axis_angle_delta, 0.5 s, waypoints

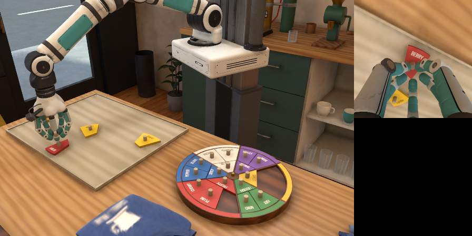R 733 123 67, -1 -1 -100, -9 -100 1, 25, tips 0 -20 147, 19 -6 146, 12 17 147, -12 16 147, -19 -6 147. Base. Camera 803 1179 637, -40 -79 -47, -88 47 -3

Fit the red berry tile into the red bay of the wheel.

position: -0.2 0.1 -3.2; rotation: 0.60 -0.80 0.01 0.8; thumb: 0.0 0.1 0.0; index: 0.0 0.0 0.0; middle: -0.1 -0.1 0.0; ring: 0.1 0.0 0.0; little: 0.1 0.0 0.0
